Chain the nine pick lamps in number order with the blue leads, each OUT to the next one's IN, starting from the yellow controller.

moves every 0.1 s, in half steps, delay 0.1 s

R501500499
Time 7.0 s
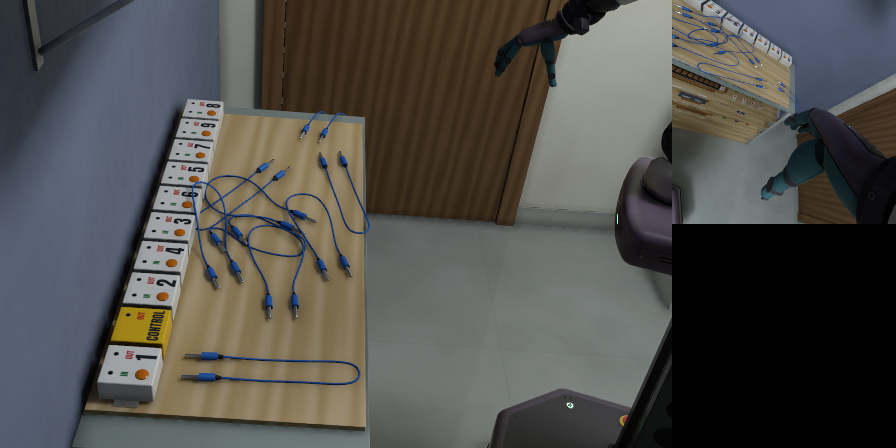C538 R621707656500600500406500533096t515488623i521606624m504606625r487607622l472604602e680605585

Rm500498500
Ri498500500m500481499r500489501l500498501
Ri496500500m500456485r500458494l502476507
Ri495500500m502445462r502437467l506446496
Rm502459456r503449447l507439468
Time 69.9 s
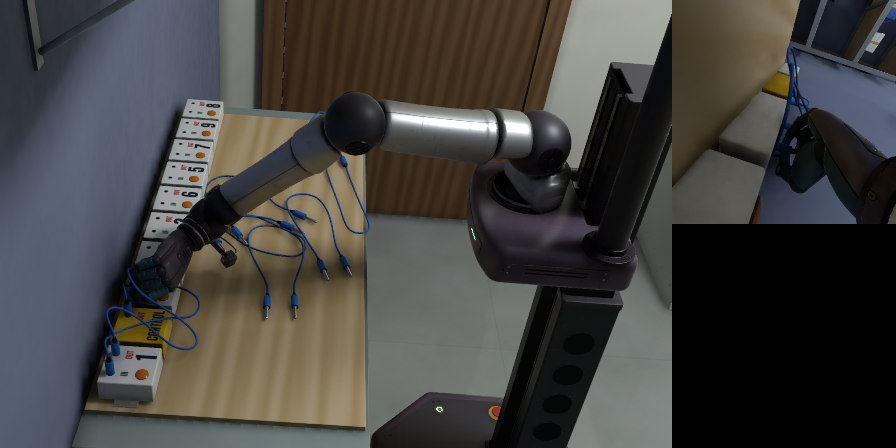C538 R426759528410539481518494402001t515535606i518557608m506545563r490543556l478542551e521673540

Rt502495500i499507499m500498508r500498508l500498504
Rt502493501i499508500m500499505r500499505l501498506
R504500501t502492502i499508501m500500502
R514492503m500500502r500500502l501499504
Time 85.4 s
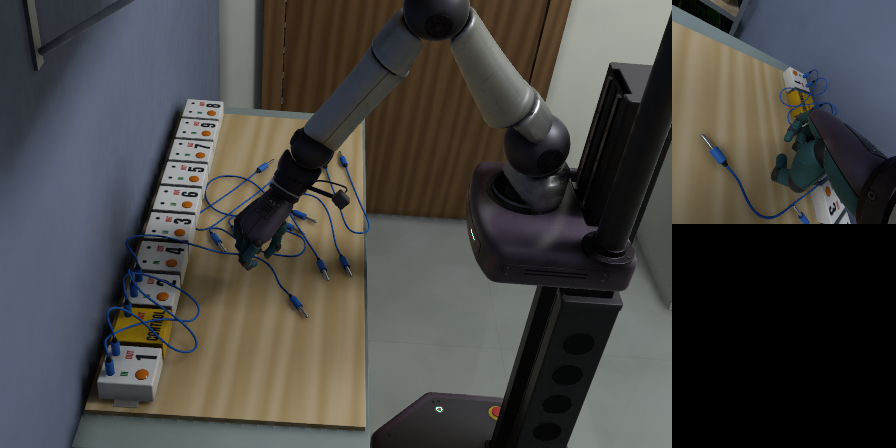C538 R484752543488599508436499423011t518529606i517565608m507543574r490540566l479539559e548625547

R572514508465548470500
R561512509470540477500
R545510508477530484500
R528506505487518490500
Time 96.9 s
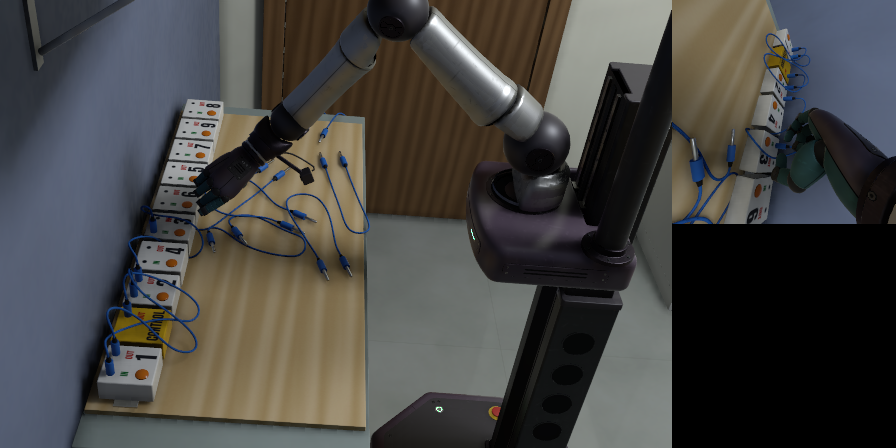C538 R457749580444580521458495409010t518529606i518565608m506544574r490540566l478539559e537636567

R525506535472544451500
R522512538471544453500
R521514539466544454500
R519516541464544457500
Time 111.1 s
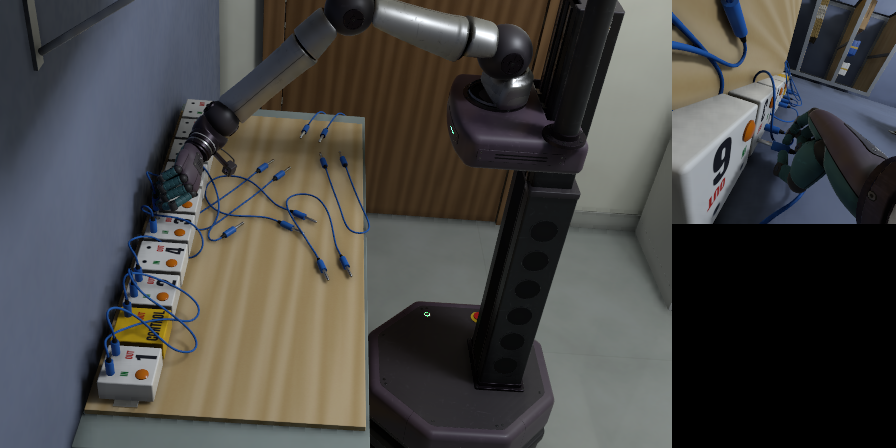C538 R428752585417541462539494408002t518534606i518557608m506545563r490542557l478541552e522668640

R504518501t504527482i506476481l500500499
R503522500m500500499
R504528501r500500499
R504534501
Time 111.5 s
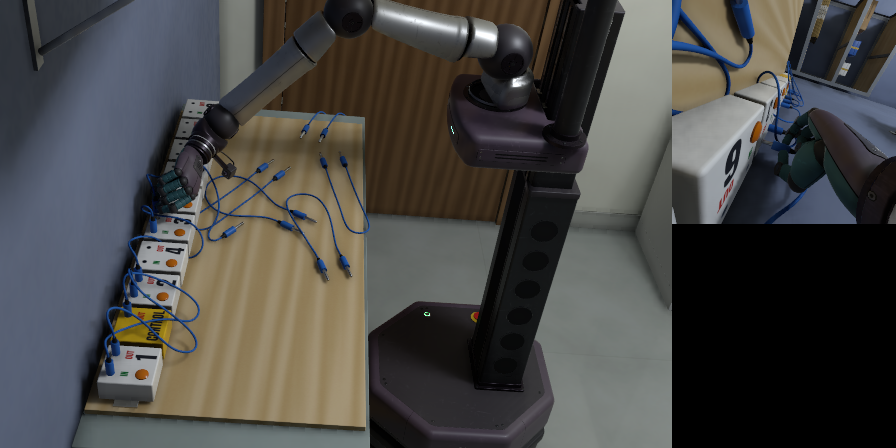C538 R428754585417541462539494408001t517535606i518557609m506545564r490543557l478542551e521670640

R503532500
R503536500
R503542500
hold
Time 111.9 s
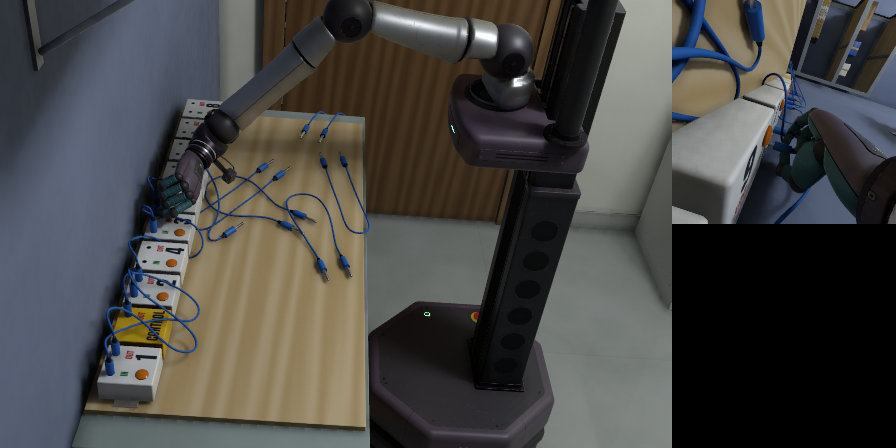C538 R428757585417540462539494408000t515536606i518558608m507545563r490543556l478541551e521673640

R501526501
hold
hold
R503510500t506523485i505477483m500500501
R503504500t505513493i503488491m500499505r500500503l501498502
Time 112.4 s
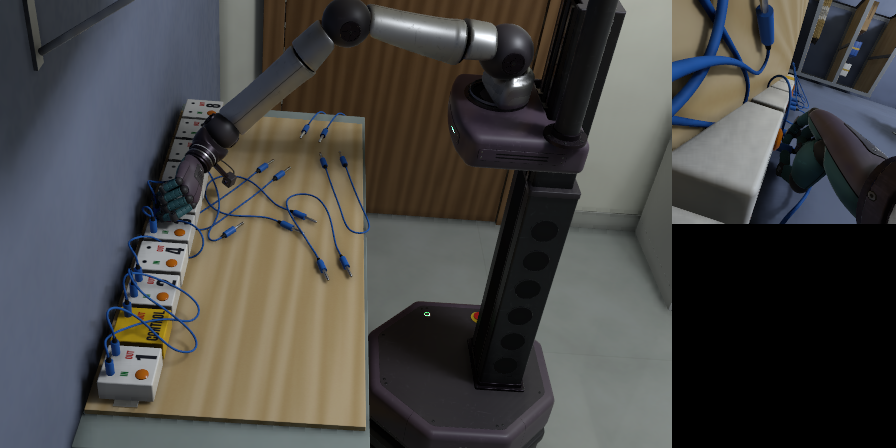C538 R428759585417540462539494408000t515536606i518557608m507545563r490543556l478541551e520675640

R503502500t503499500i500502498m500500506r500498508l501499505
R503502500500500500500t502493501i499508500m500498508r500499506l501498505
Rt502492501i499508500m500500503r500499503l500499504
R504498501t502493501i499507500m500500502r500500502l500500502
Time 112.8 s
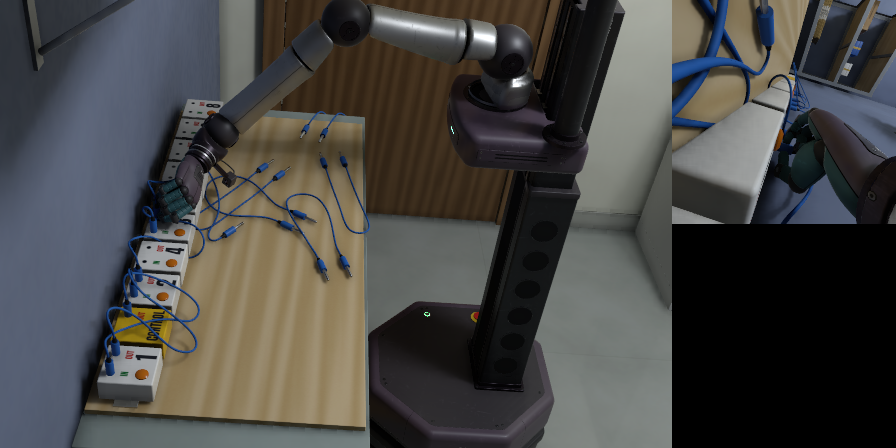C538 R428759585417541462539494408003t516534606i518560607m507544569r490541562l479540555e521675640

R513490507t501498500m500501504l500500502
R526484514500500500500t500501500i500500501r500500502
R553472520503498494500i500498501r500500502l500500502
R580458524505496489500i500498500
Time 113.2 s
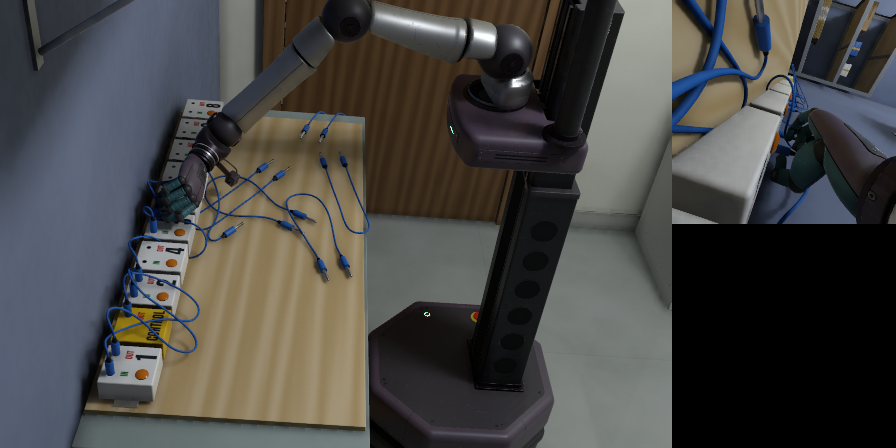C538 R430759585417541462539494408013t518528606i517567608m507544574r490541564l478539558e521673640

R602446520512494476500r500499501l501500501
R612444513519492466500
R603454502526488453500
R586470497530486446500
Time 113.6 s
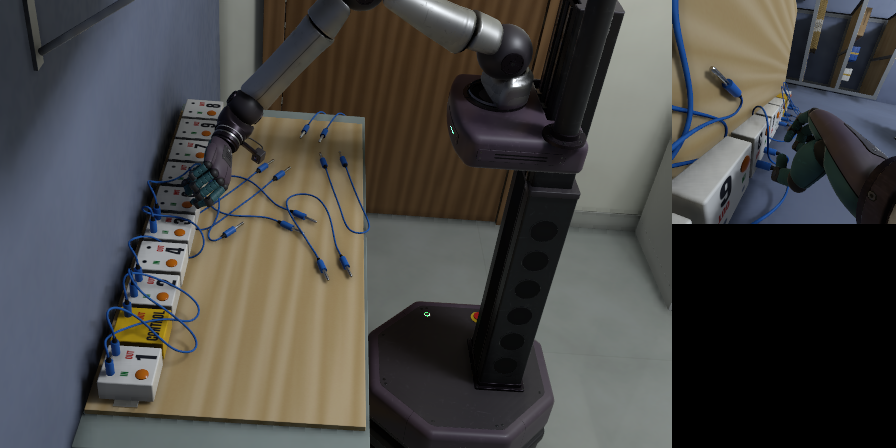C538 R445752588423552462541495409011t517529606i517565608m507544575r490540566l479539559e527655640

R561490494534486441500
R541506495538486440500
R525518497540488441500
R518522495540488444500
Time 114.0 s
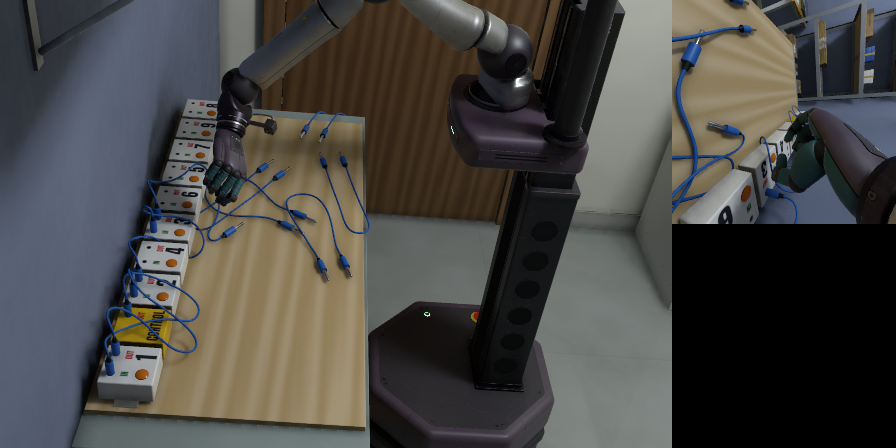C538 R458750587451582470548497412011t517529606i517565608m507544575r490540566l479539559e533647631

R514520497533492454500
R511516497526494464500
hold
R504504501507498490500
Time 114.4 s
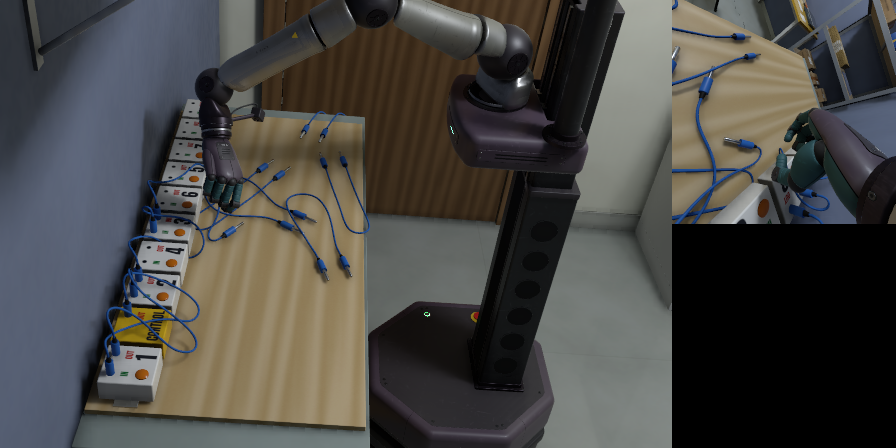C538 R461754587474595483552500415011t517529606i517565608m507544575r490540566l479539559e531656623

hold
hold
hold
R504506501504504493500t500498500i500501500
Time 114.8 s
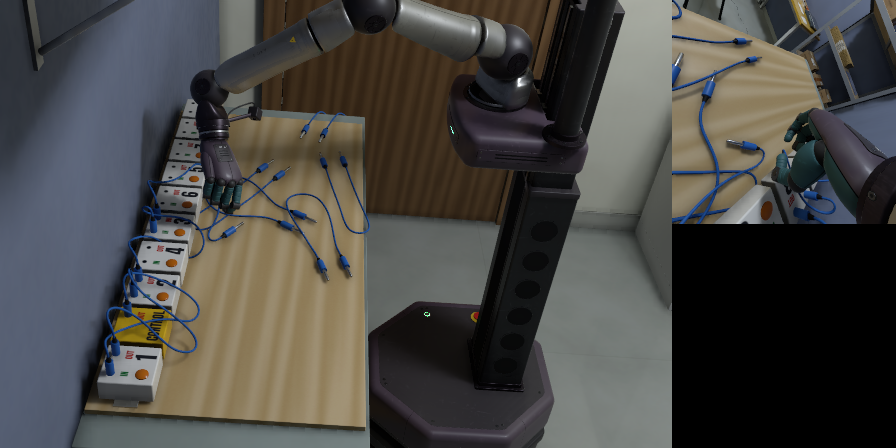C538 R461755587478597486553500415011t517529606i517565608m507544575r490540566l479539559e530659622

R507516504508510486500
R511530505514518474500i500501500
R514544508519522466500
R516556507519524460500
